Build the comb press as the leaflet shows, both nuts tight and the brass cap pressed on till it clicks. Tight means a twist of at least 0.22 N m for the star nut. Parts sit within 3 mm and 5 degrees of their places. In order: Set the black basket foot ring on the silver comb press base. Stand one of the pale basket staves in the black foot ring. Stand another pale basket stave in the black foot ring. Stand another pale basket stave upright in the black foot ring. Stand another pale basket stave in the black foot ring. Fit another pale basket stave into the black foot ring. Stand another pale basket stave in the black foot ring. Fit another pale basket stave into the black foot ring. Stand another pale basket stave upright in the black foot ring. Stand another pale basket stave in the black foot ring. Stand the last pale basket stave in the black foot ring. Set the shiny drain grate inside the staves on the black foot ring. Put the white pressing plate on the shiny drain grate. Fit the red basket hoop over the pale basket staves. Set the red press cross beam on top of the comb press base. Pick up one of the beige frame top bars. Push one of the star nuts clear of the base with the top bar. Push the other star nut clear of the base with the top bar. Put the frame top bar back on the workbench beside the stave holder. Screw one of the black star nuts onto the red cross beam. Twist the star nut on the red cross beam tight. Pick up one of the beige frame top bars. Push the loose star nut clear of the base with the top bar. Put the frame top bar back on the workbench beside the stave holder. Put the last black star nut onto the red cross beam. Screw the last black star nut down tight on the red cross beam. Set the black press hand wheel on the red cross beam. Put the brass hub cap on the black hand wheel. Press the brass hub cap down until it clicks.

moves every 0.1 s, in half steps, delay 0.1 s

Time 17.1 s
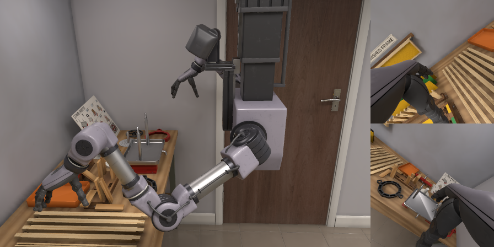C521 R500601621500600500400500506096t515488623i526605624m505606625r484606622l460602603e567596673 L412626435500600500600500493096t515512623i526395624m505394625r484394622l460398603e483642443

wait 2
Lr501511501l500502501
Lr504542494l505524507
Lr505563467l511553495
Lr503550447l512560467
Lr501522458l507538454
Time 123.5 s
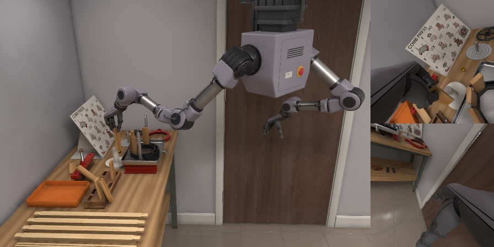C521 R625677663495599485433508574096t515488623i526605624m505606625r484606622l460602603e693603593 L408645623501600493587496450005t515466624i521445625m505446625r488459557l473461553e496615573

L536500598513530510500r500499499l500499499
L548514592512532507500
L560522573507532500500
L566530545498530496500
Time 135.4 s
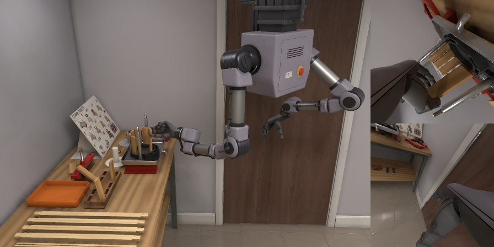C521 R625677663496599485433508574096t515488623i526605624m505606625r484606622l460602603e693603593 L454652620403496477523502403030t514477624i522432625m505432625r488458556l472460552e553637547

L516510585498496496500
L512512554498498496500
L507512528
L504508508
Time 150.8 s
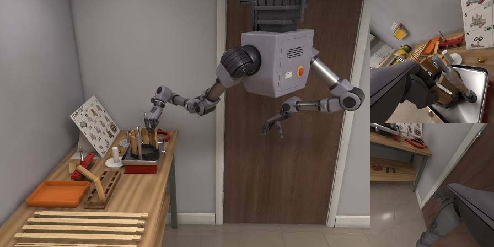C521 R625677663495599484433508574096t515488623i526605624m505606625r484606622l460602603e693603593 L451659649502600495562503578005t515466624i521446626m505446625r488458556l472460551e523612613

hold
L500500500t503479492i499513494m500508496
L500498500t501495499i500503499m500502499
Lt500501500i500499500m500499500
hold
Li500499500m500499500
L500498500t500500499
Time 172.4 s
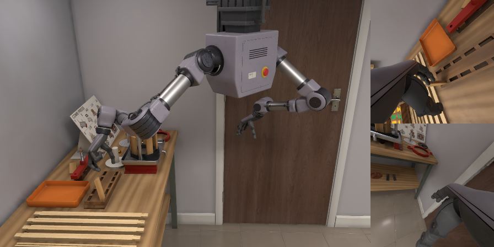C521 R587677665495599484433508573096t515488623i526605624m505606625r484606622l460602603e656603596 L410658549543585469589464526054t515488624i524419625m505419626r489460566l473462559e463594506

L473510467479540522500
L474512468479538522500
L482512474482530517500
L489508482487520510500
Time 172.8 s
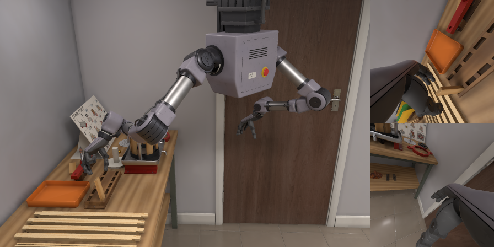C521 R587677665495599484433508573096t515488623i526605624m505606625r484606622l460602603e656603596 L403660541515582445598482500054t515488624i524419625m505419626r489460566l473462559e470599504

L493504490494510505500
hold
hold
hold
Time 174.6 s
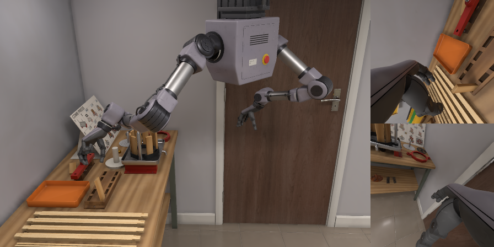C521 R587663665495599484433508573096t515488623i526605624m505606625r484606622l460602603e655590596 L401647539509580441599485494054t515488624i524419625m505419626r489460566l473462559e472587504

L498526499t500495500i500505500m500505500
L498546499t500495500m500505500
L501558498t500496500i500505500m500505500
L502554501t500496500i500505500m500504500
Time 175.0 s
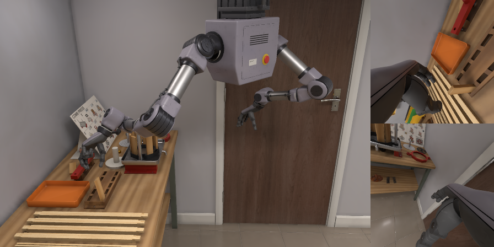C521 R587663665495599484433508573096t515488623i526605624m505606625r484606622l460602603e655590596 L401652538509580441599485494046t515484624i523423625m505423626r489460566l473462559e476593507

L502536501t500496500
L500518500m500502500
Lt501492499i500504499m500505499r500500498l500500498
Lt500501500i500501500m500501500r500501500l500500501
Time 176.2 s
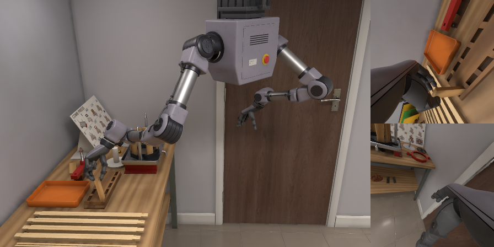C521 R587663665495599485433508573096t515488623i526605624m505606625r484606622l460602603e655590596 L402668539509581442599484494022t515473624i522436626m505437625r489460566l473462560e483604515

L503514500t500497500i499506500m500505500
Lt500496500i499506500m500505500
Lt500496500i499506500m500505500
Lt500496501i499506500m500505500
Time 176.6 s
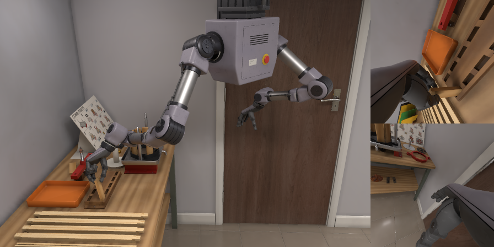C521 R587663665495599484433508573096t515488623i526605624m505606625r484606622l460602603e656590596 L402670539509581442599484493011t515469624i521443626m505443625r489460566l473462560e485605517

Lt500498500m500505500
Lt500494498i500505498m500502498
Lt502482494i499509496m500506496r500500498l500500498
Lt503471488i499514493m500511493r500500497
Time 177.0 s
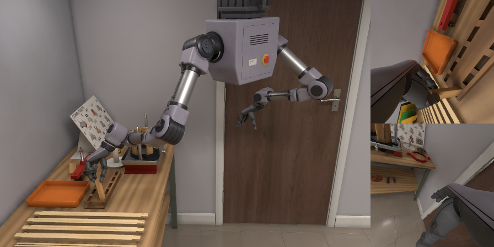C521 R587663665495599484433508573096t515488623i526605624m505606625r484606622l460602603e656590596 L402670539509581442599484493008t515469625i521447626m505446625r489460566l473462560e485605516

L498490499t504469487i499516493m500513493r500500497l500500497
L496478502i499518492m500514493r500500497
L495464516502506501500r500500497l500500498
L498454536503514500500r500500497l500500498
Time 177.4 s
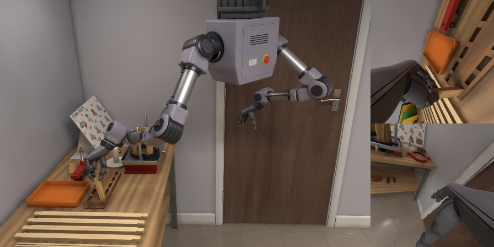C521 R587663665495599484433508573096t515488623i526605624m505606625r484606622l460602603e656590596 L402667539509581442599485493005t515467624i521446626m505447625r489460562l473462556e484604515

L504452561506524499500m500513493r500500497l500500498
L509456582506532499500
L514460594504534498500r500499497l500499498
L514458601502532497500
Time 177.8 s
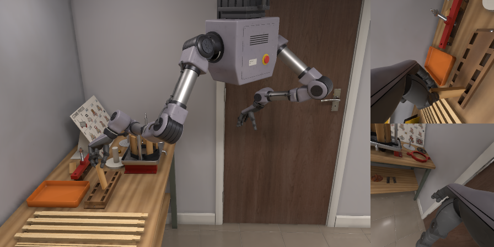C521 R587663665495599484433508573096t515488623i526605624m505606625r484606622l460602603e655590596 L402659550500583444596485477005t515467624i521446626m505447625r489460559l473462554e483603515

L515458599502530497500
L516458598504530495500r500499499l500499498
L520454596504532495500
L526452592504534498500
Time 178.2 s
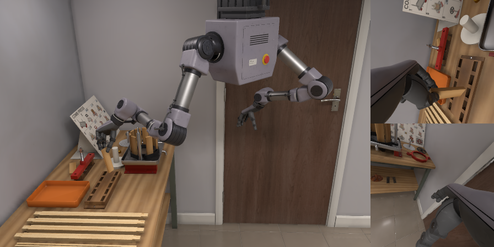C521 R587663665495599485433508573096t515488623i526605624m505606625r484606622l460602603e655590596 L406649574488584447586483453005t515467624i521446626m505447625r488458556l473461552e487612526

L532448587506536502500
L538444586506538505500
L541442579507540508500
L548440576510542510500
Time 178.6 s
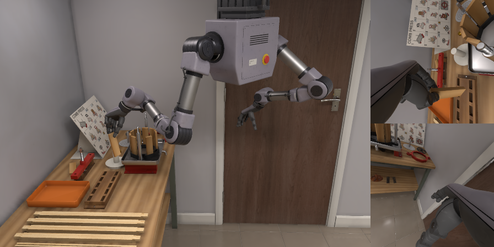C521 R587663665495599485433508573096t515488623i526605624m505606625r484606622l460602603e655590596 L412639591475585454573486434005t515467624i521446626m505447625r488458556l472461551e492618539

L553442573513544510500
L556448572514544511500
L555462574517544510500
L557478578520544507500
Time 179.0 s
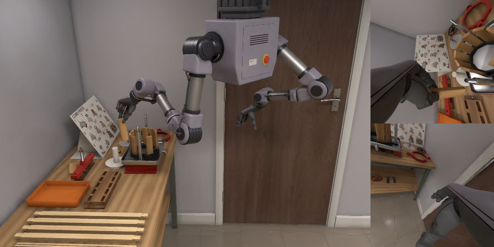C521 R587663665495599485433508573096t515488623i526605624m505606625r484606622l460602603e655590596 L422627607457586473549497413005t515467624i521446626m505447625r488458556l472461551e503622550

L553496583522542504500
L550516580520540500500
L548540566514536501500
L543562545508534503500
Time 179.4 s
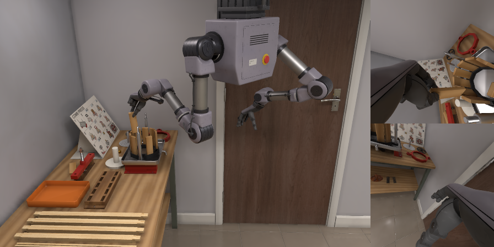C521 R587663665495599485433508573096t515488623i526605624m505606625r484606622l460602603e655590596 L434626627449586503517513402005t515467624i521446626m505447625r488458556l472461551e515624558

L537578508496526505500
L528586473486520509500
L519582452480516510500
L511568446480512510500
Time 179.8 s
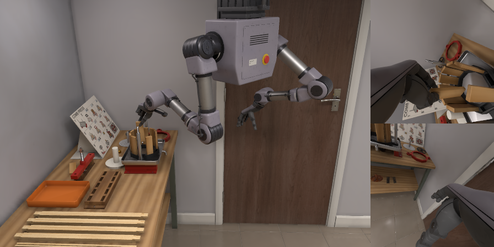C521 R587663665495599484433508573096t515488623i526605624m505606625r484606622l460602603e655590596 L441642627445583508499509400005t515467624i521446626m505447625r488458556l472461551e525623554

L504546458484506508500
L502528477492502504500
L500514493
hold
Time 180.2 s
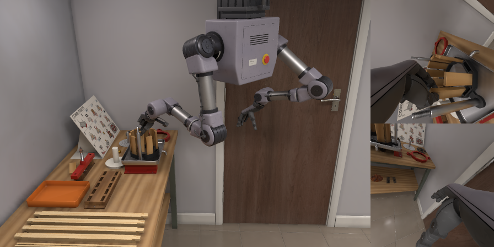C521 R587663665495599484433508573096t515488623i526605624m505606625r484606622l460602603e656590596 L442650620442581503495500400005t515467624i521446626m505447625r488458556l472461551e528621545

hold
hold
L500502500497502500500
L500506500497506500500
L499510502498506499500
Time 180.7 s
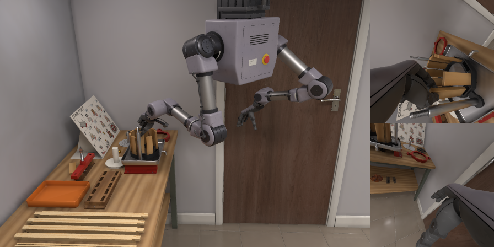C521 R587663665495599484433508573096t515488623i526605624m505606625r484606622l460602603e656590596 L442651619442581502494499400005t515467624i521446626m505447625r488458556l472461551e528621544

L499512502498506499500
L500512503498506499500
L500510500498504499500
L500510500
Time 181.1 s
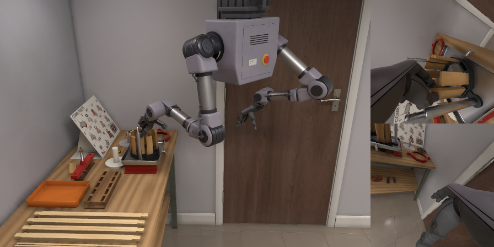C521 R587663665495599484433508573096t515488623i526605624m505606625r484606622l460602603e656590596 L442654620442582504490497401005t515467624i521446626m505447625r488458556l472461551e526621543

L500512500
L500512500
L500512500
L500512500
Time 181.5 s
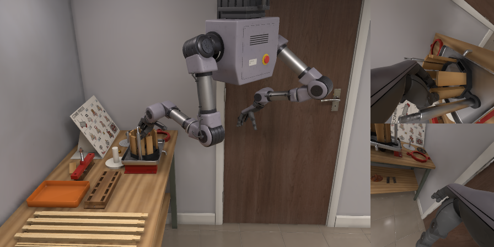C521 R587663665495599484433508573096t515488623i526605624m505606625r484606622l460602603e656590596 L442656620443582504489497401005t515467624i521446626m505447625r488458556l472461551e526621543

L500512500
L500512500
L500510500
L500512500
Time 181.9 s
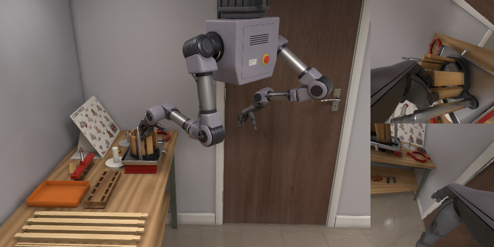C521 R587663665495599484433508573096t515488623i526605624m505606625r484606622l460602603e656590596 L442659620443582504489497401005t515467624i521446626m505447625r488458556l472461551e526621543

L500512500
L500500500
hold
hold
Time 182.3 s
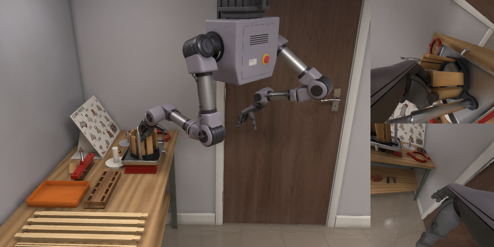C521 R587663665495599484433508573096t515488623i526605624m505606625r484606622l460602603e656590596 L442659620442582504489497401005t515467624i521446626m505447625r488458556l472461551e526621543

hold
hold
hold
L501500498t504474490i499515494m500510495r500499500l500499500
L501498498t501489497i499506498m500504498
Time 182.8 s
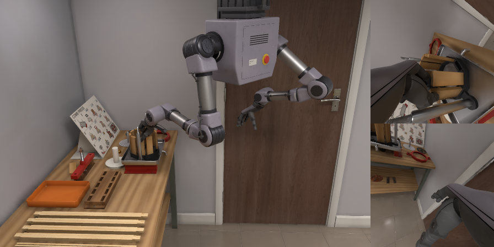C521 R587663665495599484433508573096t515488623i526605624m505606625r484606622l460602603e656590596 L442659620443582504489497401005t515467624i521446626m505447625r488458556l472461551e526621543

Lt500501500i500500499m500500499r500501500l500501500
Li500500499m500499500r500501500l500501500
Li500499500
Lt500500499m500499500
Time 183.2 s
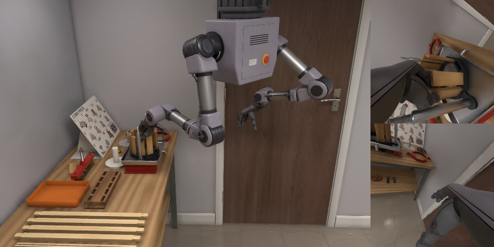C521 R587663665495599484433508573096t515488623i526605624m505606625r484606622l460602603e656590596 L442659620443582504489497401009t515469624i521445626m505445625r488458556l472461551e526621543

L502492501t500502500i500498500m500498500
L506484499t500505500i501492500m500493500r500500502l500500502
L510476500t500507500i501489499m500491500r500501505l500501505
L513472500t500504500i501492500r500502506l500502505
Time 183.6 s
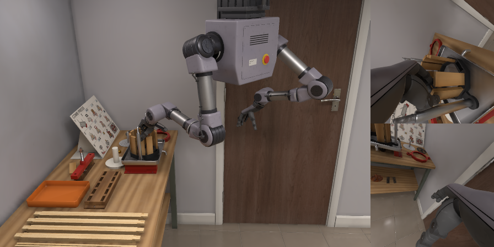C521 R587663665495599484433508573096t515488623i526605624m505606625r484606622l460602603e656590596 L442657620443582504489497401014t515471624i521442626m505442625r488458557l473461552e526621543

L510474500t500500501i500497500m500496500r500501506l500501505
L507480498t500497500r500500505
Lt500497500l500500503
Lr500500502
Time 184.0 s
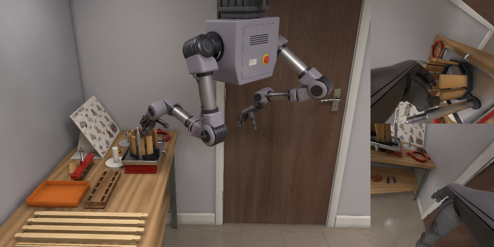C521 R587663665495599484433508573096t515488623i526605624m505606625r484606622l460602603e656590596 L444652619443582504489497401024t515473624i522434626m505435625r489460565l473462558e529621544

L500500500
hold
hold
hold
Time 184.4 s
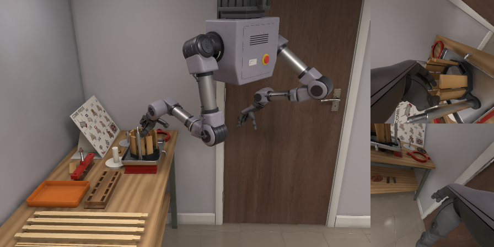C521 R587663665495599484433508573096t515488623i526605624m505606625r484606622l460602603e656590596 L444652619443582504489497401022t515472624i522434626m505435625r489460566l473463560e529621544

Rr500497501
Rr502477499l503488505
Rr505443480l509458503
Rr504441455l513439479
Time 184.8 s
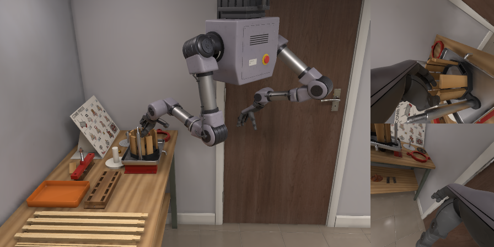C521 R587663665495599484433508573096t515488623i526605624m505606625r485590622l462594607e656590596 L444652619443582504489497401022t515472624i522434626m505435625r489460566l473463560e529621544

Rr502463450l509453455
Rl503480456
hold
Rr500500494l500500493
